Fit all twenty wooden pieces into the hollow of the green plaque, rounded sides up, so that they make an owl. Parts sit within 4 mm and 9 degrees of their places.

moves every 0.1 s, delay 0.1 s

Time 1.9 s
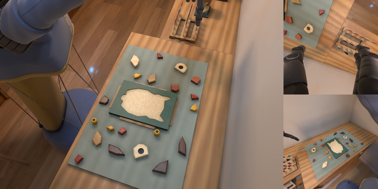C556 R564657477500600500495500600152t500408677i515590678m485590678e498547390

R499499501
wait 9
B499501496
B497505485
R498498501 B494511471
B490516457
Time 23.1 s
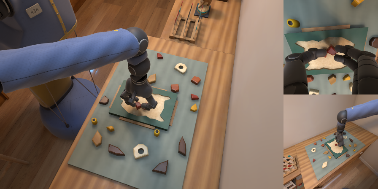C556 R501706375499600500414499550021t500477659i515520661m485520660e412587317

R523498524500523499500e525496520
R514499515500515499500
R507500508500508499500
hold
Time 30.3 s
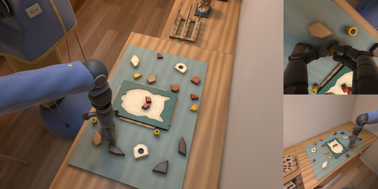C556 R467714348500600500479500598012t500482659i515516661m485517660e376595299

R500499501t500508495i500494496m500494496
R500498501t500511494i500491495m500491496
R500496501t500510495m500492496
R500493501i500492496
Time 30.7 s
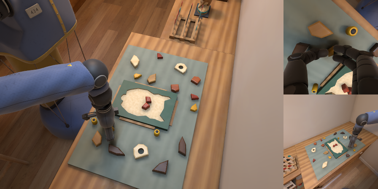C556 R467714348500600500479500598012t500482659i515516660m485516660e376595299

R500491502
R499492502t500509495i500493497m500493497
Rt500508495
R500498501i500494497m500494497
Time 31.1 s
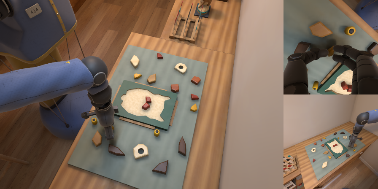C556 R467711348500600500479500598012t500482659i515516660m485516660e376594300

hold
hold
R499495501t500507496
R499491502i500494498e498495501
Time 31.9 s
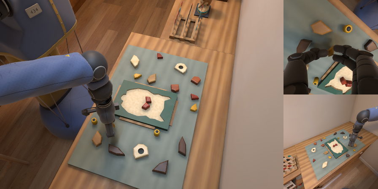C556 R468706349500600500479500598012t500482659i515516661m485516660e377588302

R533494523500502500500e535496513
R540497529500503500500e544498517
R545499533500503500500e549499521
R547498534500503499500e550500524
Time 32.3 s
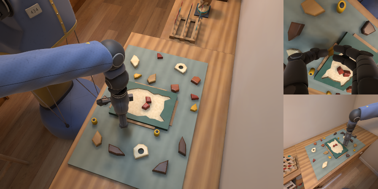C556 R483704359500600500482500598012t500482659i515516661m485516660e391584308

R546499534500503499500
R544499533500503499500
R539499529500503499500
R531500523
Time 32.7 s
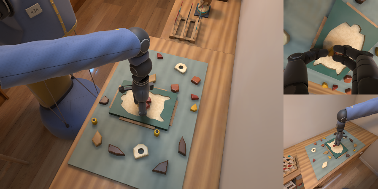C556 R502705373500600500486500599012t500482659i515516660m485516660e412584319

R521499515500501499500e520501514
R512499510
hold
hold
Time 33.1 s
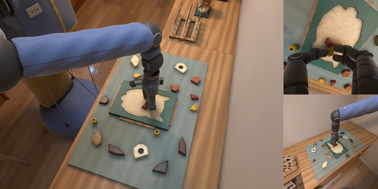C556 R510705379500600500488500599012t500482659i515516660m485516660e421584325

hold
R500499501
R500500502499501500500
R500502502
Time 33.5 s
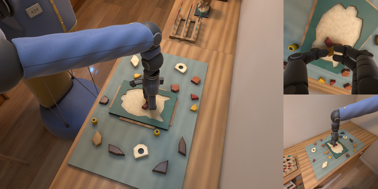C556 R510705379500600500488500599012t500482659i515516660m485516660e422584325

R499504502
R499505501
R499505501
R500504501
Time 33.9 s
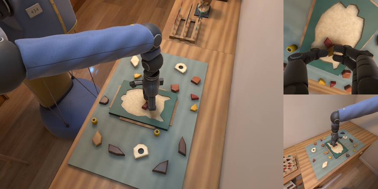C556 R510707379500600500489500599012t500482659i515516660m485516660e422585325

R500504501
R500504501
R499504501
R499502501
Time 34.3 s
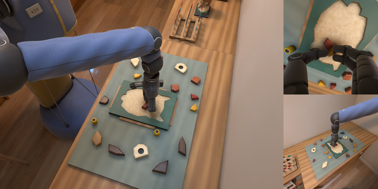C556 R510709379500600500489500599012t500482659i515516660m485516660e423587325

R499501501
hold
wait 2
Rt500504497i500497498m500497498
Rt500501500i500499500m500499500
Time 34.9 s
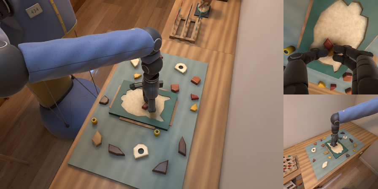C556 R510710379500600500489500599012t500482659i515516660m485516660e423587325

Rt500499500i500501500m500501500
Rt500497500i500503500m500503500
Rt500496500i500504500m500504500
Rt500492500i500509500m500508500
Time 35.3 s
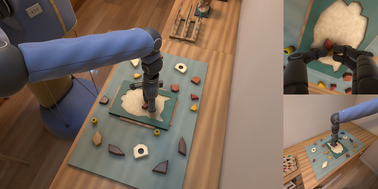C556 R510710379500600500489500599013t500481659i515516660m485517660e423587325

Ri500507500
hold
hold
hold
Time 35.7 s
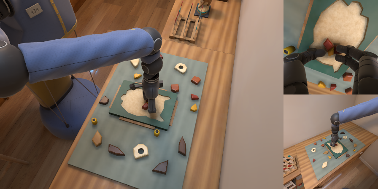C556 R510710379500600500489500599028t500474659i515524661m485524660e423587325

hold
R499497501t500501500
R500494502
R504492503500501500500
R509491504500503500500
R519493505500506500500
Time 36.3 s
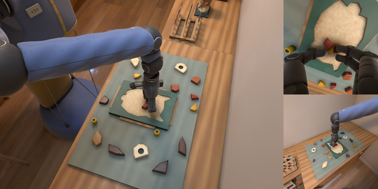C556 R511709379500600500489500599028t500474659i515525661m485525660e423587325

R530495508500509500500
R541497511500513500500e531506525
R550498513500516500500
R555499514499517500500
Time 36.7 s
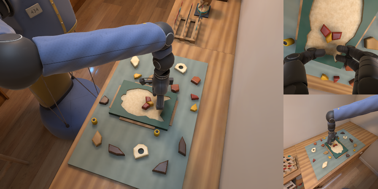C556 R523707381500600500502500600028t500474659i515525661m485525660e431587332

R557500515499518499500
R556501515499517499500e540506546
R553502514499516499500e538502550
R546502512499514499500e532507544
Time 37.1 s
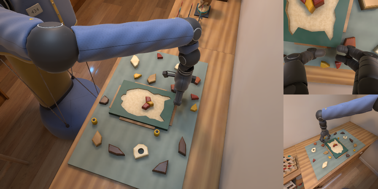C556 R546708387499600501527500596028t500474659i515525661m485525660e448591349

R535504509499512499500
R523504505499508498500
R513503504499504498500
R505501502
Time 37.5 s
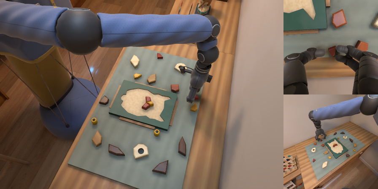C556 R562709391499600500543500590028t500474659i515525661m485525660e459595363

hold
R499498501500500500500
hold
hold
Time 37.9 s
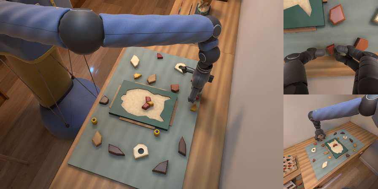C556 R563710391500600500544500590028t500474659i515525661m485525660e460595364

R499501501
R499503500
R499506500
R499508501
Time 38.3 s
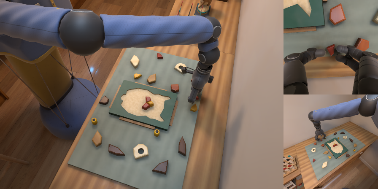C556 R563711391500600500544500590028t500474659i515525661m485525660e460596364

R499509501
R499508501
R499506501
hold
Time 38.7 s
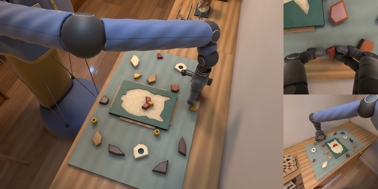C556 R563715391500600500544500590028t500474659i515525661m485525660e460598364

R500500501
hold
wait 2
Rt500505500i500494500m500495500
hold
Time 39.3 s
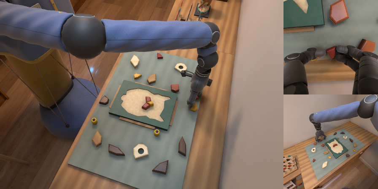C556 R563716390500600500544500590028t500474659i515525661m485525660e460599364

Rm500495500
Rt500503500i500496500m500496500
Rt500501499i500498499m500498499
Rt500505496i500494497m500495497
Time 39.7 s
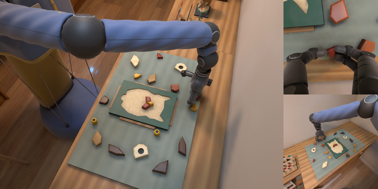C556 R563716390500600500544500590020t500478660i515520661m485520661e460599364

Rt500510493i500491495m500492495
Rt500509494i500492496m500493496
R499497502t500510495m500493497
R499496502t500509495
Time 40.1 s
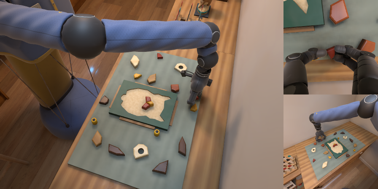C556 R563716391500600500544500590019t500478659i515519660m485520660e460599364

R499493501
R499492501t500508496i500493497m500494498
R500492501
Rt500507496
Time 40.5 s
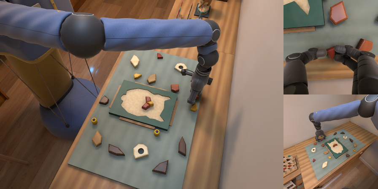C556 R563713391500600500544500590019t500478659i515519660m485520660e460598364

Ri500494497m500495498
hold
hold
R499495501t500506496
R498490501
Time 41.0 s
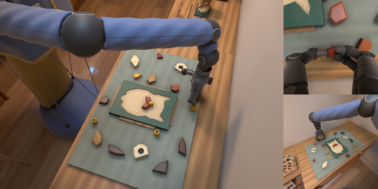C556 R563713391500600500544500590019t500478659i515519660m485519660e460598364

R496485501
R493483501500499500500
R486484500500496500500
R476487499500494500500e486488483
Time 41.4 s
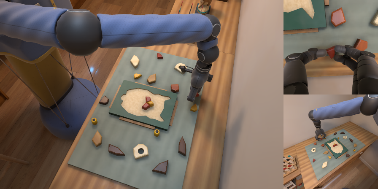C556 R561707390500600500543500590019t500477659i515519660m485519660e458595363

R465493498500493500500e479488474
R458497497500491500500e476490470
R453501497500490501500e474493468
R454504497501490501500e475496470
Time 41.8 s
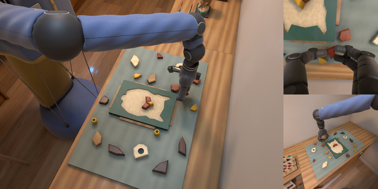C556 R546705389501600499532500595019t500477659i515519660m485519660e449588352

R459507498501491501500
R467508498500493501500
R477508500500495501500
R486506501
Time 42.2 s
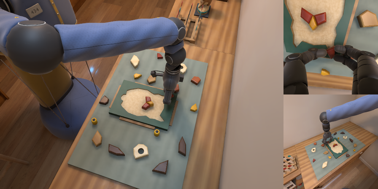C556 R531709388501600500521500598019t500477659i515519660m485519660e439586341

hold
R498500501500499500500
hold
hold
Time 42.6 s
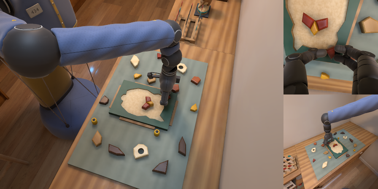C556 R528710387500600500519500598019t500477659i515519660m485519660e438587338

hold
R500499502
R499501502500501500500
R499503502
R500504501
R502504501
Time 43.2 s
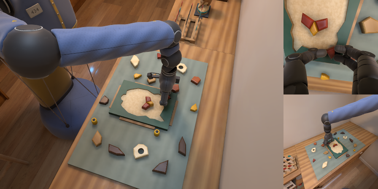C556 R528711388500600500519500598019t500477659i515519660m485519660e438588338

R503503502
R502502502
hold
hold
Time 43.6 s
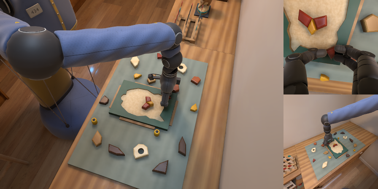C556 R529713388500600500519500598019t500477659i515519660m485519660e439589339

R499499501
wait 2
Rt500504498i500497499m500498499
Rt500500501i500499500m500499500
Rt500498500i500502500m500502500
Rt500497500i500503500m500503500
Rt500495500i500505500m500505500
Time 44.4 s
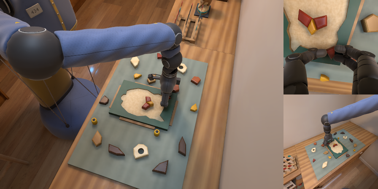C556 R529713388500600500519500598020t500477659i515519660m485519660e439589338

Rt500497500i500505500
Rm500503500
hold
Rt500501500
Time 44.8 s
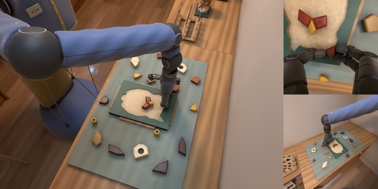C556 R529713388500600500519500598029t500473659i515525660m485524660e439589338

hold
R499497501
R499494501
R501491501500499500500
R504489500500497500500
R511488499500493500500
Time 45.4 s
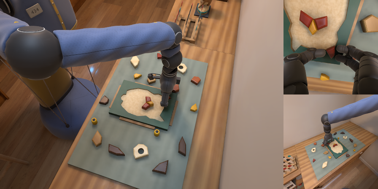C556 R529712388500600500519500598029t500474659i515525660m485525660e438589338

R519490496500487500500e511493515
R529493493500481500500e517493522
R538496490499475500500
R544499487499470500500
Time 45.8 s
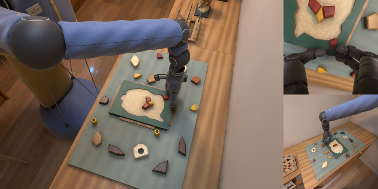C556 R537708386500600501501499600029t500474659i515525660m485525660e442585344

R547501487500468499500
R543502488500471499500
R537502490499475499500e525514531
R527502493499481499500e519517522
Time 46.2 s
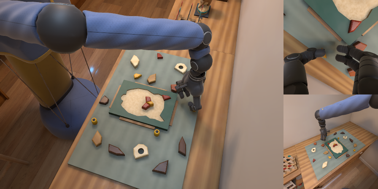C556 R555709380499600501459499591029t500474659i515525660m485525660e453586358

R517503496499488499500e512515513
R509501498499493499500
hold
hold
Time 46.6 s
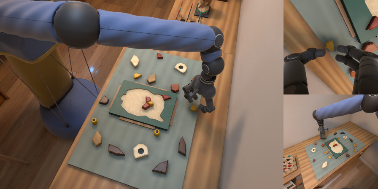C556 R564710377500600500441500581029t500474659i515525660m485525660e458590365

hold
hold
hold
R499500501
hold
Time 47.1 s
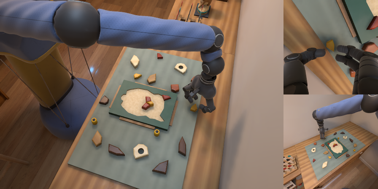C556 R564710377500600500441500581029t500474659i515525660m485525660e458590365

hold
hold
R500500501500499500500
R500502500500498500500
R499506500
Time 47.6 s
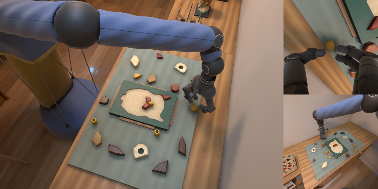C556 R564710377500600500441500580029t500474659i515525660m485525660e458590364

R499508500500499500500
R499509501
R499507501
R499505501
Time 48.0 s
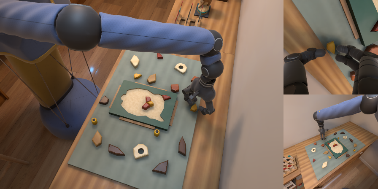C556 R564714377500600500439500579029t500474659i515525660m485525660e459592364

R499502501
hold
hold
hold
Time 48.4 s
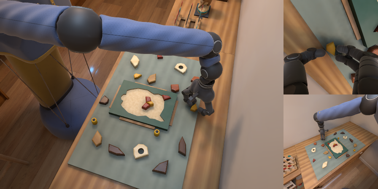C556 R564716377500600500439500579029t500474659i515525660m485525660e459593364

Rt500505500i500495500m500495500
R500499501
Ri500495500m500495500
Rt500503500i500496500m500496500
Rt500500499i500498499m500498499
